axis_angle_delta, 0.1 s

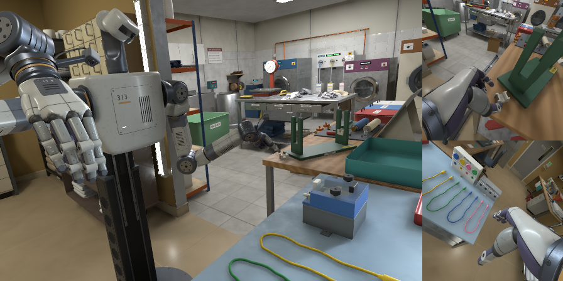R 518 -340 325, 0 0 -100, 100 0 0, 96, tips 15 -12 123, 21 106 124, 4 106 125, -13 107 122, -28 104 102. L 342 607 60, 54 47 -69, 66 -75 0, 28, tips 15 -17 124, 15 -77 126, 6 -44 75, -10 -40 66, -22 -39 60. Base. Camera 935 -474 444, -67 70 -26, 74 67 -8

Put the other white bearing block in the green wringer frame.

right position: 0.0 0.0 0.0; thumb: 0.0 0.0 0.0
left position: 0.5 0.5 -1.9; rotation: -0.31 -0.15 -0.94 0.1; gripper: 2.7; thumb: 0.0 0.0 0.0; index: 0.1 0.1 -0.1; middle: 0.0 0.0 0.0; ring: 0.0 0.0 0.0; little: 0.0 0.0 0.0
base: 0.0 0.0 0.0
